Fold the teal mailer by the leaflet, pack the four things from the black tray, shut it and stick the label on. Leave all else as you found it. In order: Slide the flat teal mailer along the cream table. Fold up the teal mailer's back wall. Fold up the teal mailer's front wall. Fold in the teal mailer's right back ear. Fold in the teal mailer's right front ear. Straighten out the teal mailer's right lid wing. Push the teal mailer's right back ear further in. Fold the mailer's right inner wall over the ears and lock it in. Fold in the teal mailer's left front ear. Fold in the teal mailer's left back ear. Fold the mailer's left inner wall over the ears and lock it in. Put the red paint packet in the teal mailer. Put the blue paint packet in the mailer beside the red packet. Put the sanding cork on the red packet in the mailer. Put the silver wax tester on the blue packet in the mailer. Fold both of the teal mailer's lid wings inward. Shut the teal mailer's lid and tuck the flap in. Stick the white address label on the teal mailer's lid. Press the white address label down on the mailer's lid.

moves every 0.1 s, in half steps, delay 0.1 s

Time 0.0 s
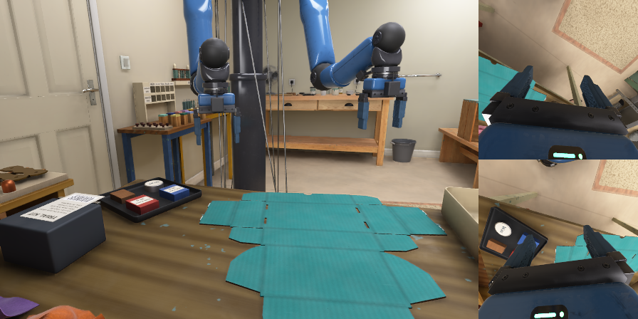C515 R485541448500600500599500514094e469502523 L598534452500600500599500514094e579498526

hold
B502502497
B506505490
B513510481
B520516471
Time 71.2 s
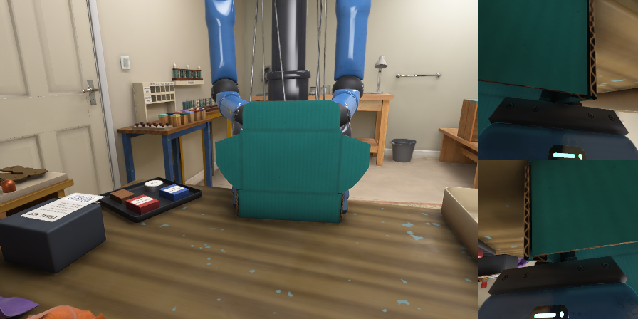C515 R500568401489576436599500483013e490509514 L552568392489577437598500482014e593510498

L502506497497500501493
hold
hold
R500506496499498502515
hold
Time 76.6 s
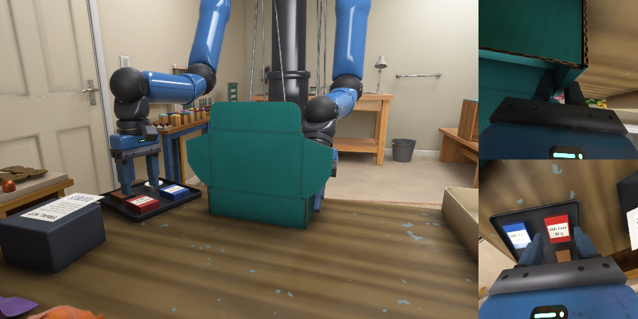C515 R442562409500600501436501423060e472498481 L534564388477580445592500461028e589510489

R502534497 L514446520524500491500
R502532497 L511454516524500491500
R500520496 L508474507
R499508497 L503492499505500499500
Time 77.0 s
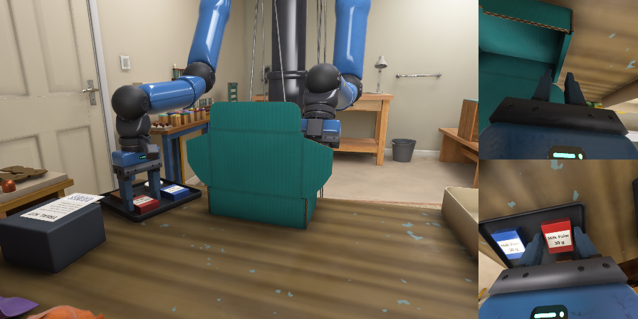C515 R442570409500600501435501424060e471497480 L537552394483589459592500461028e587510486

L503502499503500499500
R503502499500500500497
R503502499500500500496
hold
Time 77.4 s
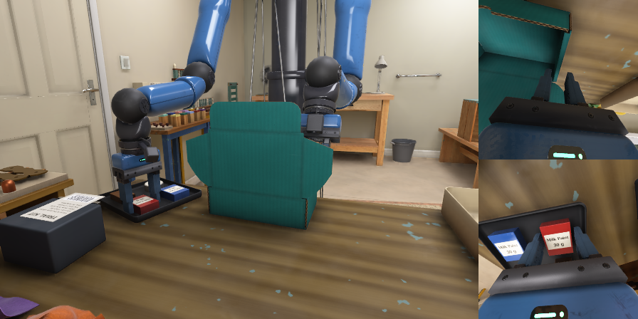C515 R442570409500600501435501424060e471497480 L537551394484591461592500462028e587509485

hold
R500504496500500500497
hold
R501502498500500500497
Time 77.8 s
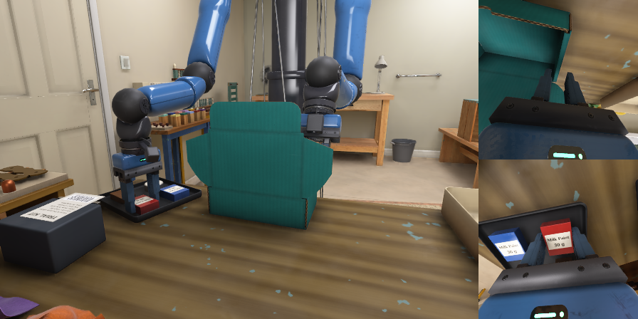C515 R442571409500600501435501424053e471497480 L537551394484591461592500462028e587509485

R501502498
R501502498500500500497
hold
R501496498 L502502497500502500500
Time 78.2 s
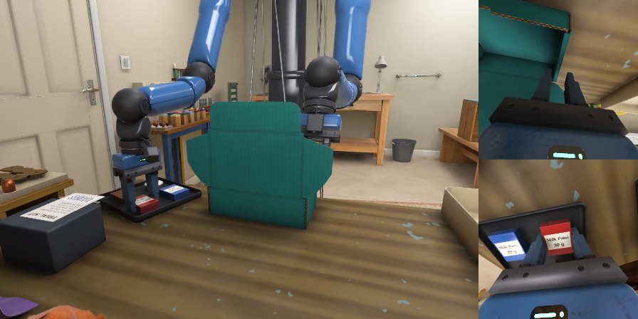C515 R442570409500600500435501424048e471497480 L537550394484591461592500462028e587509485

R501458498 L514500492500516500500
R505422503 L525496489498530499500
R523424525499496502500 L530494488498536499500
R542444550496492502500 L532494489498536499500
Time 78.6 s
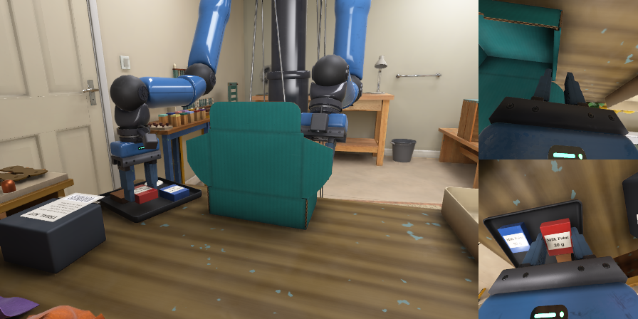C515 R442561409500600500435500424048e472498482 L540550393480590462587499451028e587509485

R554466569495490504500 L530494488498536499500
R560480575495490504500 L530496488499536497500
R569488568496488502500 L530496488501536498500
R581490552496488502500 L529496487500536500500
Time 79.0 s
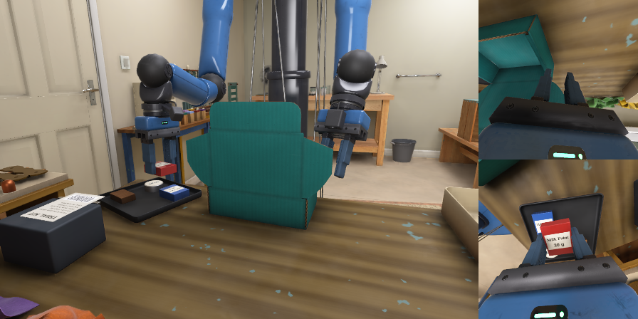C515 R453552423498600496441495420048e480506499 L547548391471590469570498429028e588509483

R591496519499490502500 L530496485498538499500
R598500488501490498500 L531496486499538497500
R597504464504490498500 L530496485499536497500
R595506453504492498500 L530496485499536497500
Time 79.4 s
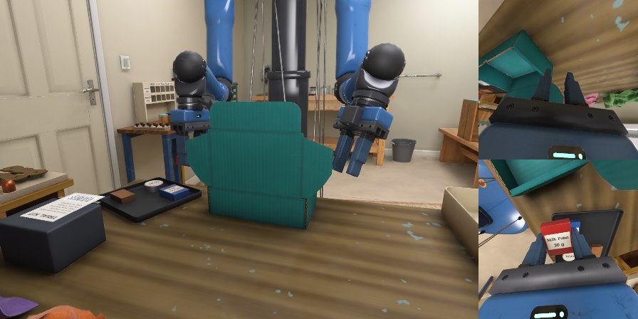C515 R472550429497600493448493415048e486509508 L553546389463590478547497412028e589509478

R594506451504492498500 L529496487499536497500
R594504451504492498500 L528496488500534500500
R593504452504492498500 L518500492500520500500
R594504451504492498500 L508502495
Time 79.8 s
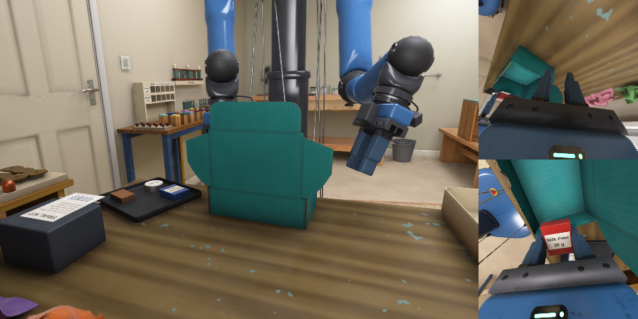C515 R492551419498600496453496412048e490506498 L559544387460591488521496402028e590507471

R591504451503494499500
R591504451503494499500 L501502498500500500500
R591504451504492498500
R585504455504492498500
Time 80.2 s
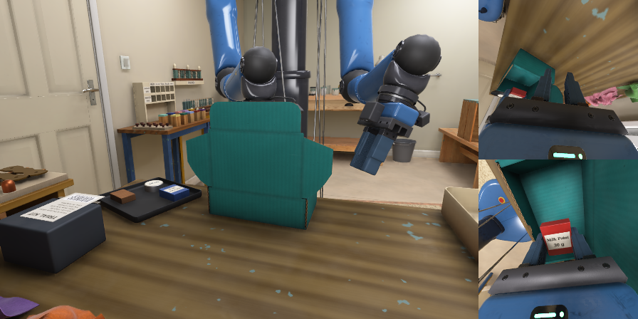C515 R513551408499600499458499409048e497501485 L560544386459591488519496402028e590507470

R554504471
hold
hold
hold
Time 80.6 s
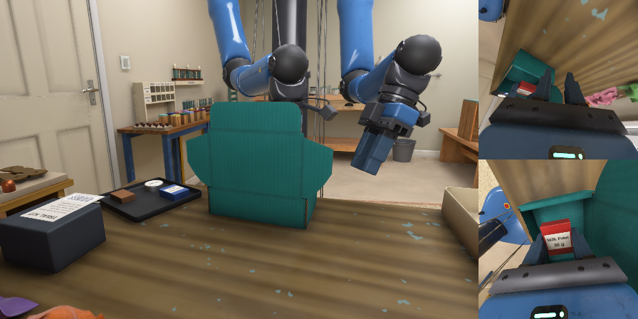C515 R525551402499600501461501408048e502496477 L560544386459591488519496402028e590507470

hold
hold
R504504493
hold
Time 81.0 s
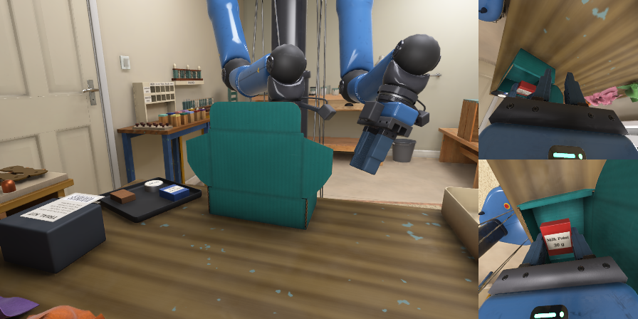C515 R524551403500600501461500408048e502496477 L560544386459591488519496402028e590507470

hold
hold
R501534498
R501566498500498500500
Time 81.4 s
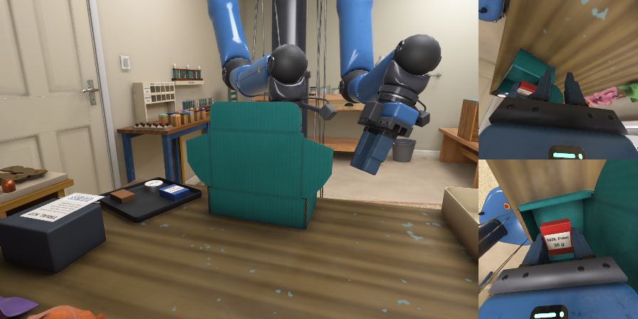C515 R525551402500600501461500408048e502496477 L560544386459591488519496402028e590507470

R501578498
R501572498
R501556498
R502538497498498499509
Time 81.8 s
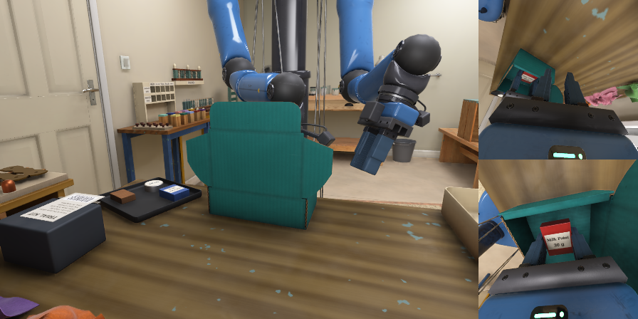C515 R524566403500600501462501408048e503495476 L560544386459591488519496402028e590507470

R502520497
R502508497
hold
R502496497
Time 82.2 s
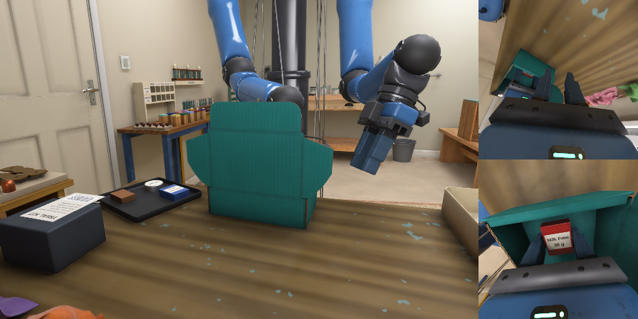C515 R524571403500600500463500407057e503495476 L560544386459591488519496402028e590507470

R502458497
R500420500500502500503
R485416510
R463432520499504502500
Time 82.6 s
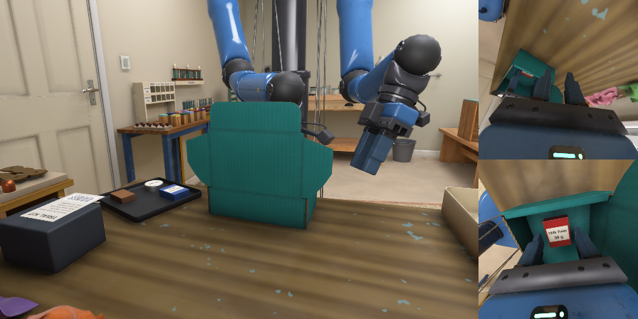C515 R524561403500600499462500407060e502496478 L560544386459591488519496402028e590507470

R435464531499506502500
R414490540499508502500
R405502544498508503500
R404502545496508502500
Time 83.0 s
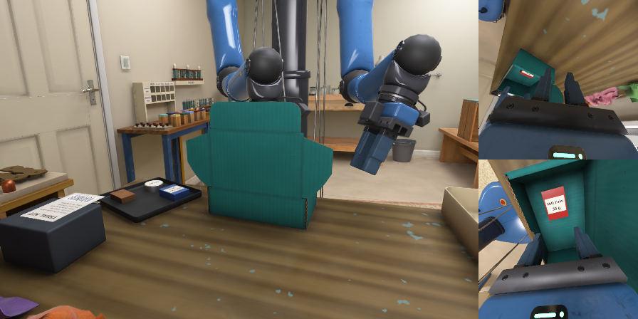C515 R511551410500600498458498409060e496502487 L560544386459591488519496402028e590507470

R404502545496510502500
R406502545498510503500
R406502545498508503500
R406502542497508501500
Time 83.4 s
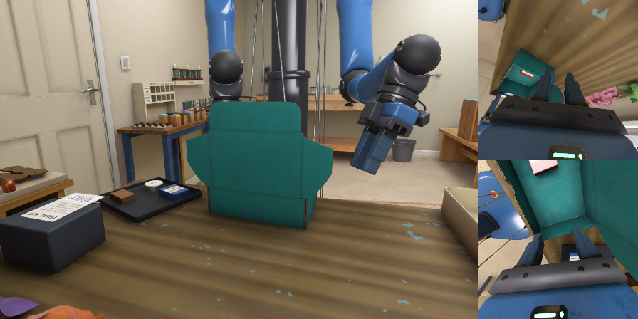C515 R490551420498600495452495412060e489507500 L560544386459591488519496402028e590507470

R403504538499510502500
R403510531502514501500
R405520504508520498500
R413526482512524495500
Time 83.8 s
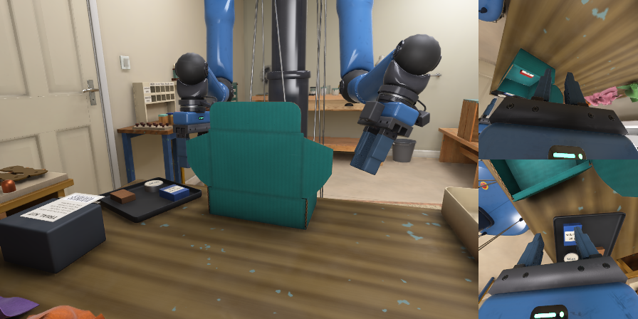C515 R468551429498600494445494417060e485509508 L560544386459591488519496402028e590507470

R447518480509516496500
hold
hold
hold
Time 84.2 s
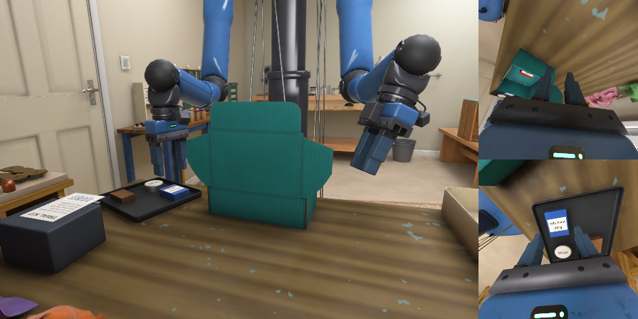C515 R456555427501600500436500423060e481507501 L560544386459591488519496402028e590507470

hold
hold
R501536494502500501500
R503566495
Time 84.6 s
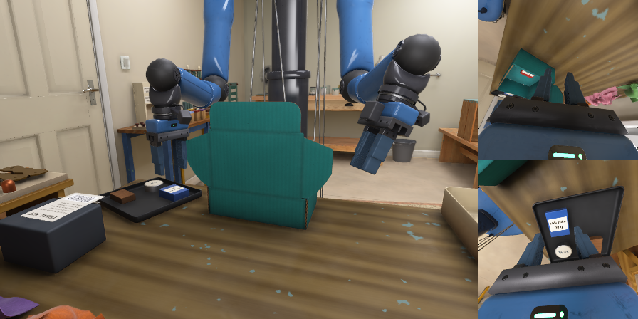C515 R456555427500600500436500423060e481507501 L560544386459591488519496402028e590507470

R504562498
R503544499
R501534498
R501532498
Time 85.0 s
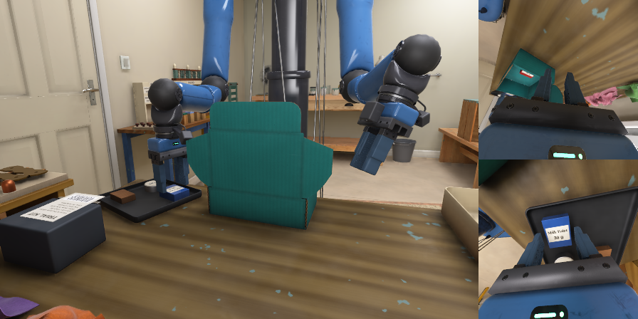C515 R457566427500600500436500423060e481507502 L560544386459591488519496402028e590507470

R501520498
hold
hold
R502502497500500500497
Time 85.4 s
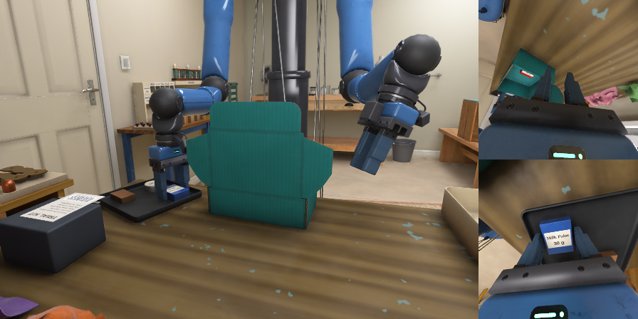C515 R457571427500600500436500423060e481507502 L560544386459591488519496402028e590507470

R502502497500500500496
hold
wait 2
R501502498500500500497
hold
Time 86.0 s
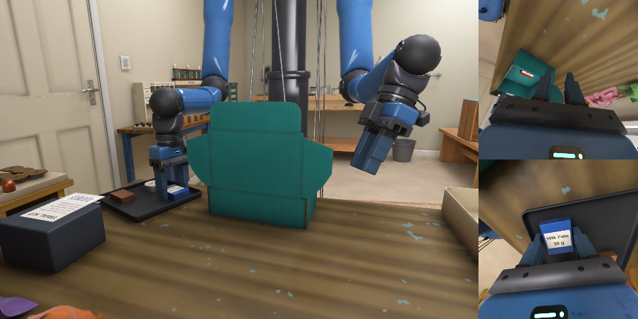C515 R457571427500600500436500423053e481507502 L560544386459591488519496402028e590507470

R501502498502500501497
hold
R501502498500500500497
hold
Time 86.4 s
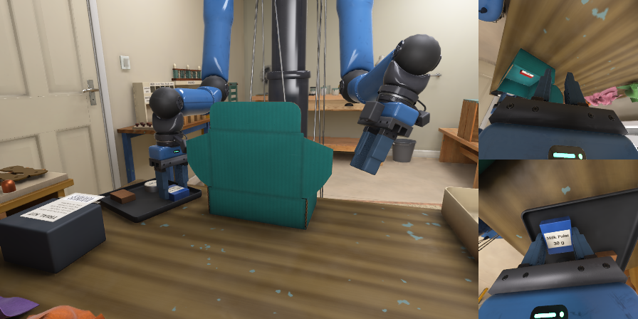C515 R457570427500600501436500423048e481507501 L560544386459591488519496402028e590507470

hold
R501496498
R502460497
R505422499499500502500
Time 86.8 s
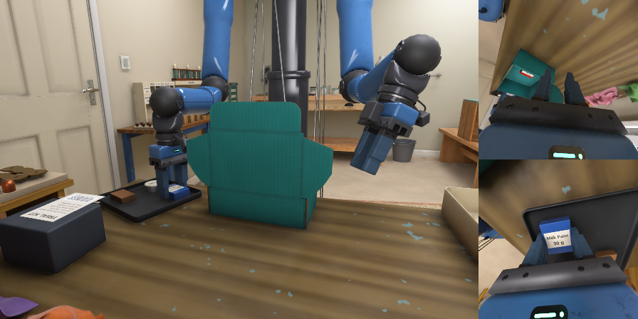C515 R457569427500600501436500423048e481507502 L560544386459591488519496402028e590507470

R528414507494492503500
R554430515491482504500
R577456503492480505500
R591480484498480503500
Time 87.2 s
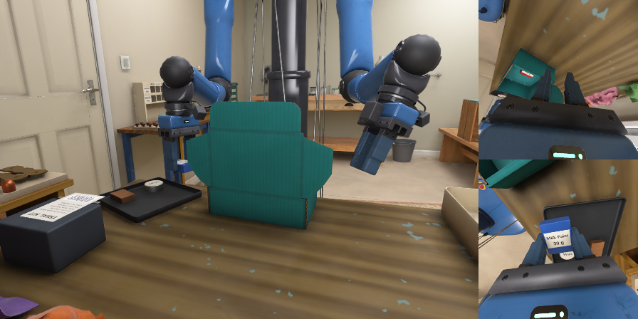C515 R464552429497600495443494418048e484508507 L560544386459591488519496402028e590507470

R593496464503482499500
R591504451504486498500
R591508447506488497500
R591508447506488497500
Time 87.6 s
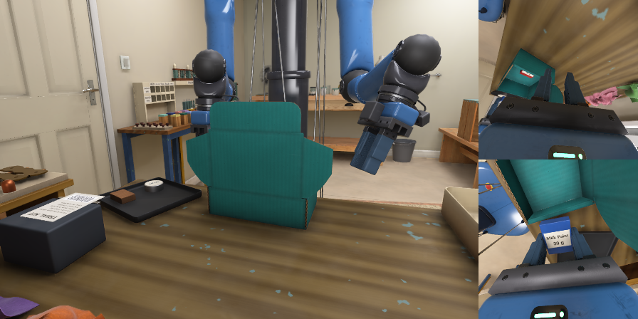C515 R485551422498600496453495412048e487507502 L560544386459591488519496402028e590507470

R590506449506488497500
R583504454505488499500
R552504470503492499500
R517504487
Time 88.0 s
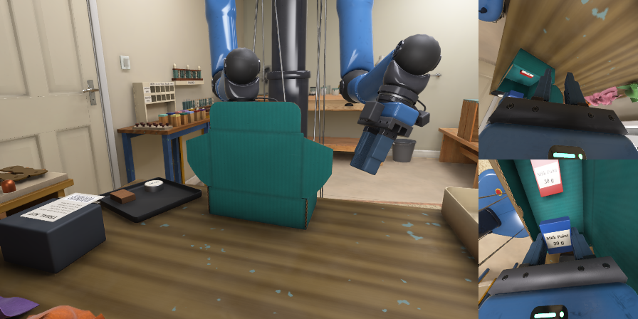C515 R503551412499600500461500408048e493503489 L560544386459591488519496402028e590507470

R502502497
hold
hold
hold
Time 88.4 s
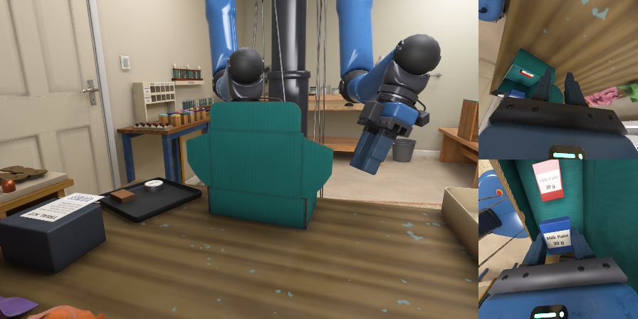C515 R504551411499600500462500408048e493502488 L560544386459591488519496402028e590507470

R500534496
R499566497499500497500
R498578499
R499572497
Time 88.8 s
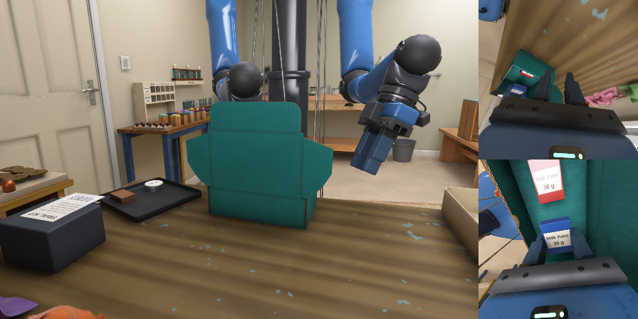C515 R503560411500600500462500408048e493503488 L560544386459591488519496402028e590507470

R502556497
R502538497500500500506
R502518497
R501506498
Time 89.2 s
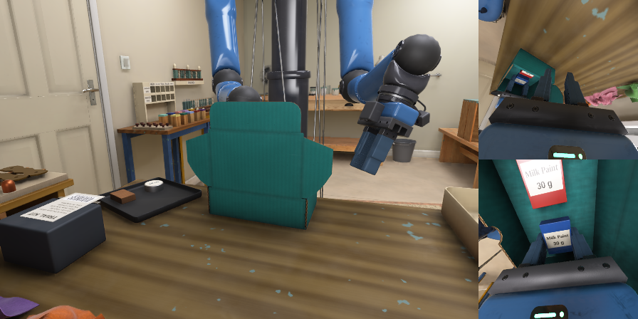C515 R503571411500600500462500408048e493503488 L560544386459591488519496402028e590507470

hold
R501496498
R502460497
R500424500500500500497
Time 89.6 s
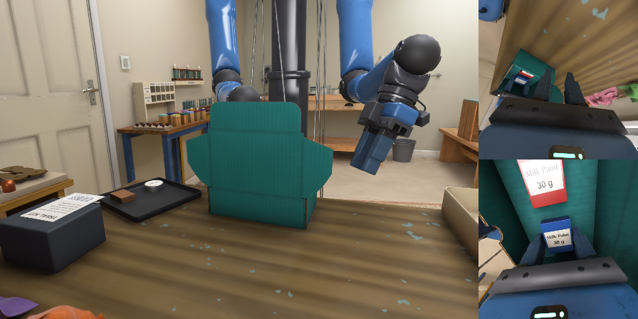C515 R503569412500600500462500408054e493503488 L560544386459591488519496402028e590507470

R490416506499502502500
R473428514
R447460527500504500500
R422488538497508501497
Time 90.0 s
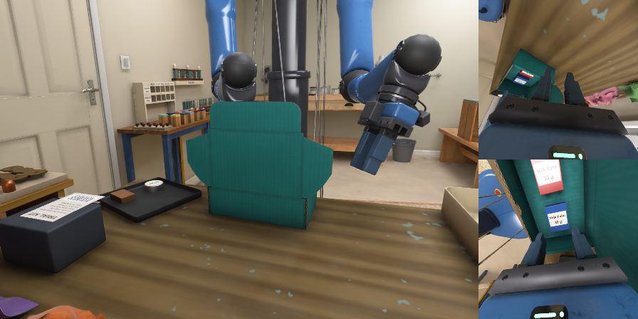C515 R499552414500600499461499408051e492504491 L560544386459591488519496402028e590507470

R410502542497508501500
R410502542499508502500
R413502542498508503500
R416502541498508503500
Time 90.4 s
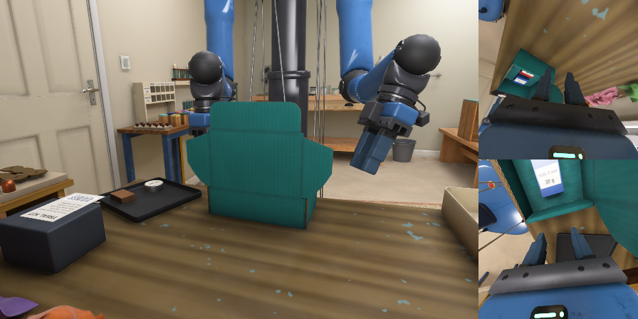C515 R479551424500600496455497411048e487507501 L560544386459591488519496402028e590507470

R413502542499508502500
R411502541497508501500
R411502541496508502500
R412502539498508503500
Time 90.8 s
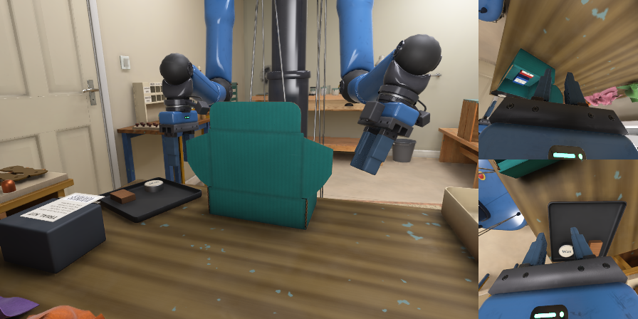C515 R460551433499600494450494414048e484509509 L560544386459591488519496402028e590507470

R411504522499508502500
R408508502502510501500
R415512471504512500500
R424514444508514498500
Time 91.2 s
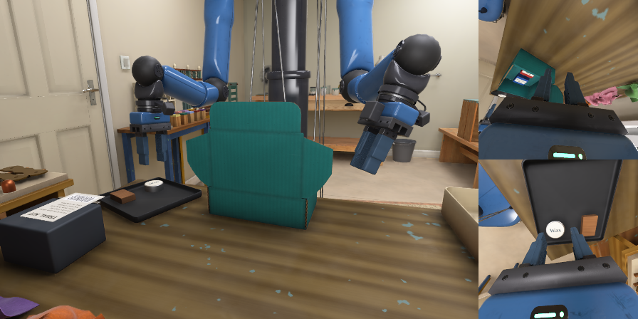C515 R440552437498600494444494418048e481509510 L560544386459591488519496402028e590507470

R432516430509514496500
R441514431508514498500
R468508456
hold
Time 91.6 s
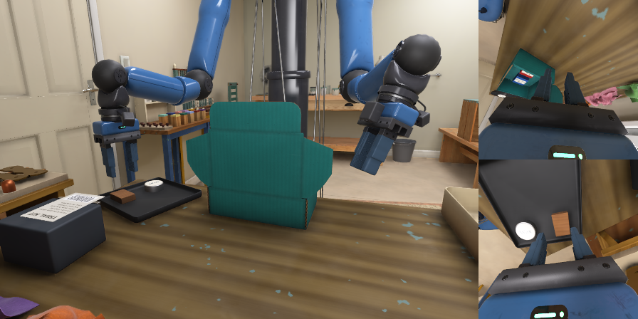C515 R425555423500600500436500424048e469502492 L560544386459591488519496402028e590507470

hold
hold
R502502497500500500500
hold
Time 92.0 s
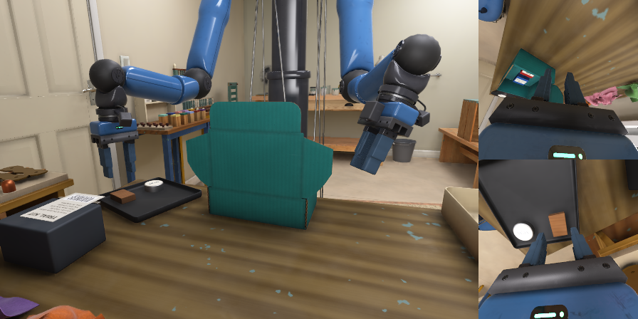C515 R425554423500600500435500424048e468501490 L560544387459591488519496402028e590507470

R500522496
R501552498
R501562498
R501550498
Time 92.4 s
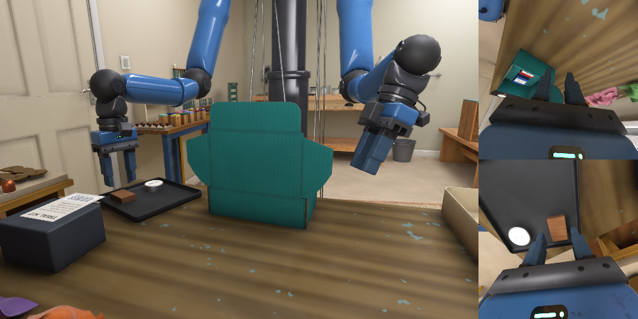C515 R425562423500600500435500424048e468501490 L560544386459591488519496402028e590507470

R501540498
R501536498
R502526497
R502512497
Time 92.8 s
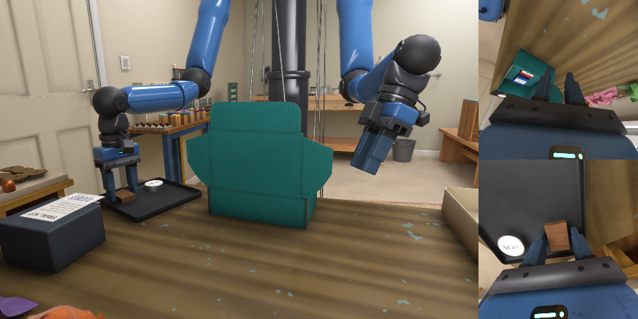C515 R425570423500600500435500424048e467501489 L560544386459591488519496402028e590507470

hold
hold
R501502498500500500497
R501502498500500500496
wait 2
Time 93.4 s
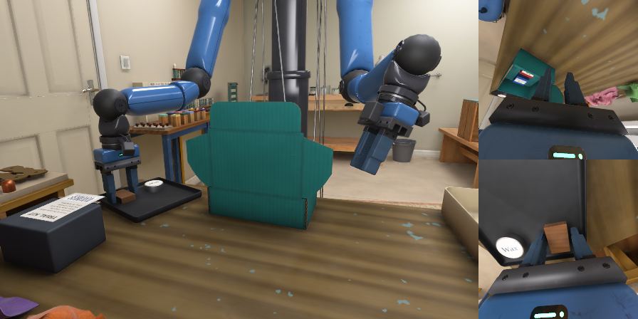C515 R425571423500600500435500424048e467501489 L560544386459591488519496402028e590507470

hold
R501502498500500500497
hold
R501502498502500501497
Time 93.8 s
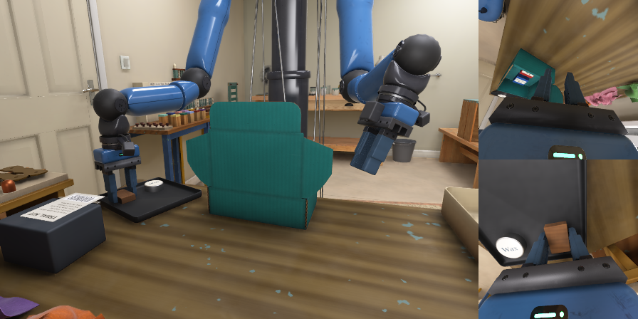C515 R425571423500600499435500424041e467501490 L560544386459591488519496402028e590507470

hold
R502502497500500500497
hold
R501502498
R501478498500500500496
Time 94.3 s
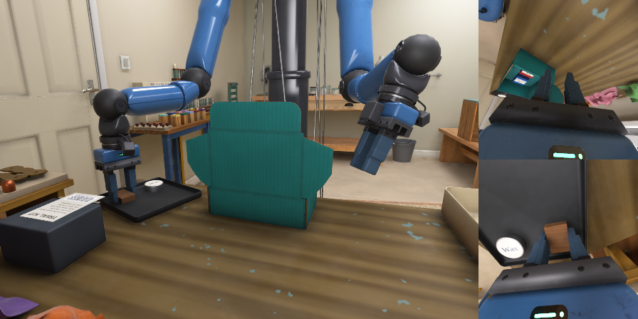C515 R425571423500600500435500424038e467501489 L560544386459591488519496402028e590507470

R501434498500498500509
R514418515500496500500
R537432540497492501500
R557454557494490503500
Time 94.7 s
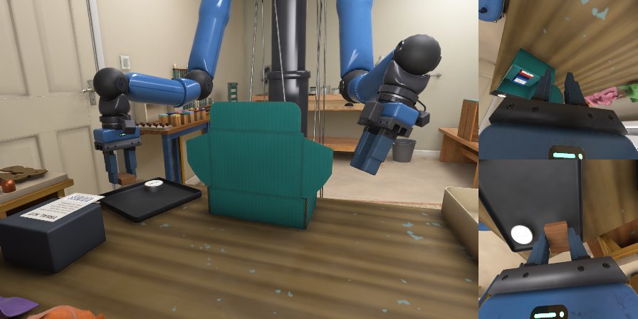C515 R427557425500600498437498422038e469502492 L560544386459591488519496402028e590507470

R571470565494488503500
R581482552496486502500
R594490522497488501500
R602498493500490500500
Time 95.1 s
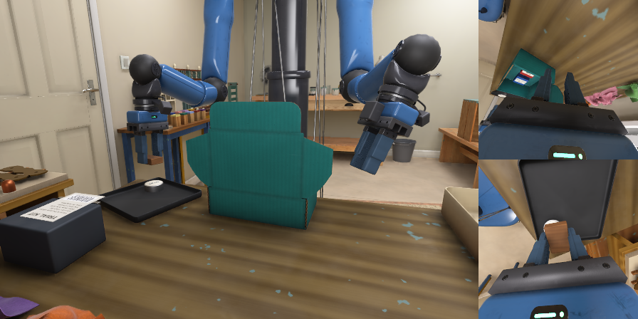C515 R443550438497600493445493417038e480508508 L560544387459591488519496402028e590507470

R600504468503492499500
R598506456503494499500
R598506451503494499500
R597504450504494498500
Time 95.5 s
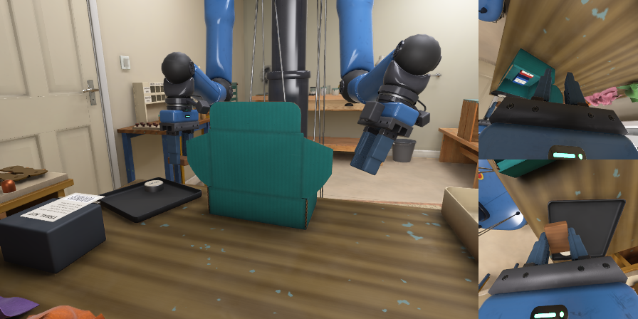C515 R465550431497600494450494414038e484509510 L560544386459591488519496402028e590507470

R597504450502494497500
R598504451502494497500
R598506451503494499500
R596506452503494499500
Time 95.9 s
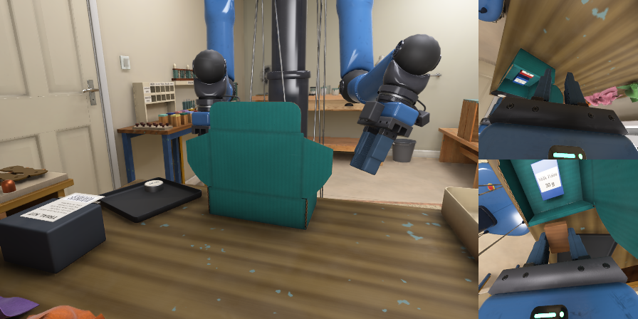C515 R483551422499600496453496412038e487507501 L560544386459591488519496402028e590507470

R596504452504494498500
R597504450502494497500
R597504450501494498500
R596504452503494499500
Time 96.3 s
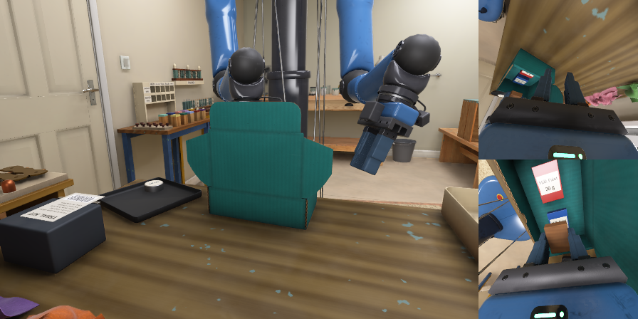C515 R507551411500600498458498409038e493503489 L560544386460591488519496402028e590507470

R596504452503494499500
R575504463501496498500
R536504482501498498500
hold
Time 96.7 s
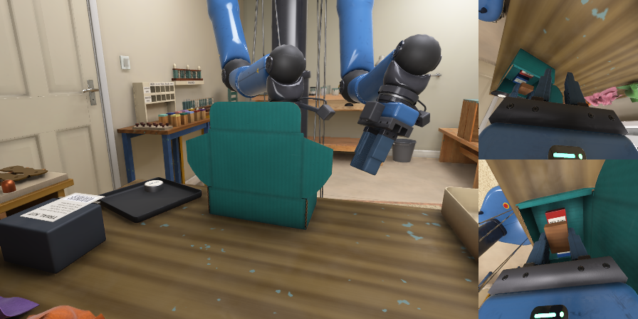C515 R525552402500600500461500408038e502496477 L560544386459591488519496402028e590507470

hold
R499502497
R500516496
R502540497500498500500
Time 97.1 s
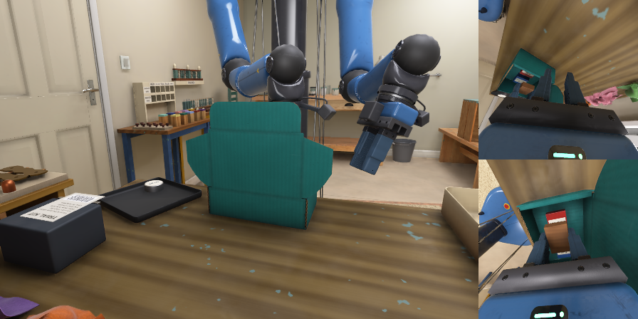C515 R524552402500600500461500408038e502496477 L560544386459591488519496402028e590507470

R503554499
R503554499
R501546498
R499534497
